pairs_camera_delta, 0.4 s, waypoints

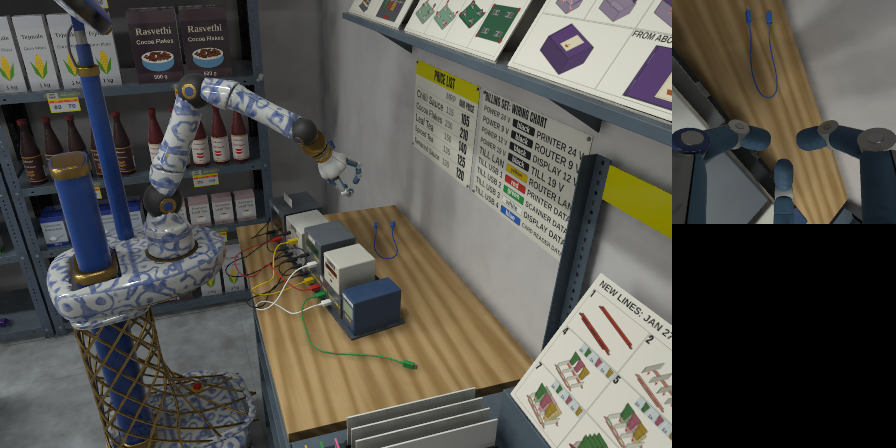R 48 -110 1630, 55 58 60, 74 1 -68, 27, tips 0 -22 133, 18 10 133, -18 10 133. Base. Camera 1790, -2 -89 -46

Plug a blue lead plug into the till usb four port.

position x=+44 y=+29 z=+134 rotation rx=+0.8 ry=-13.9 rz=-9.8 grip=+2 thumb thumb_x=+0 thumb_y=-1 thumb_z=+0 index index_x=+1 index_y=+1 index_z=+0 middle middle_x=-1 middle_y=+0 middle_z=+0 | base forward=+0 left=+0 turn_left=+0.0
